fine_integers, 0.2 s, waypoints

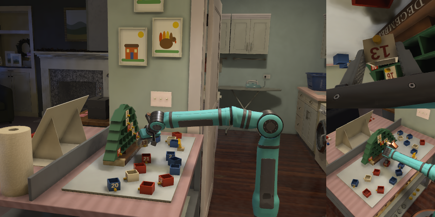R 725 -25 106, 53 -46 -71, 65 76 0, 50. Base. Camera 71 1576 638, 31 -93 -19, -95 -32 2
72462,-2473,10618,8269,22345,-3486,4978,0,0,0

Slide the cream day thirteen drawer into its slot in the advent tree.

72116,1635,13618,1853,23556,-780,4382,-5,23,0
